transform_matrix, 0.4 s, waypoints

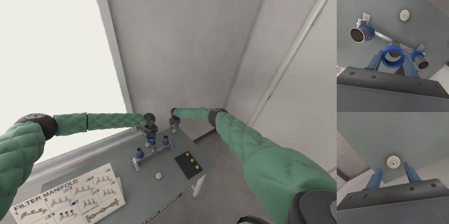R 985 -325 857, 0 0 -100, 0 100 0, 60. L 757 -56 1012, 0 1 -100, 50 -87 -1, 55. Base. Camera 155 -27 1710, 78 -22 -59, -27 -96 0
right matrix: -1.000 0.001 -0.003 0.985 0.001 1.000 0.001 -0.325 0.003 0.001 -1.000 0.857; gripper: 0.060
left matrix: 0.867 0.498 0.003 0.757 0.498 -0.867 0.008 -0.056 0.006 -0.005 -1.000 1.012; gripper: 0.055
base: 0.000 0.000 0.000

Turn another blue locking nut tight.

right matrix: -1.000 0.001 -0.002 0.986 0.001 1.000 -0.001 -0.324 0.002 -0.001 -1.000 0.857
left matrix: 0.840 0.543 -0.001 0.757 0.543 -0.840 0.000 -0.066 -0.001 -0.001 -1.000 1.002; gripper: 0.045
